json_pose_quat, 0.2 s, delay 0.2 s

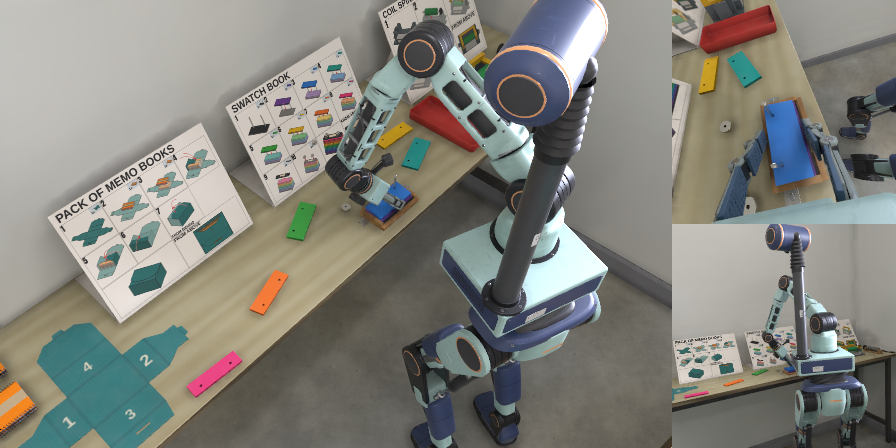R 401 119 45, 22 -58 -78, -94 -34 0, 63. Base. Camera -588 758 1292, 59 -29 -76, -45 -89 -1
{"arm": {"position": [0.401, 0.119, 0.045], "rotation": [0.187, 0.773, -0.542, 0.271], "gripper": 0.063}, "base": [0.000, 0.000, 0.000]}

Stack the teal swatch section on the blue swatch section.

{"arm": {"position": [0.402, 0.117, 0.053], "rotation": [0.173, 0.768, -0.558, 0.261]}}
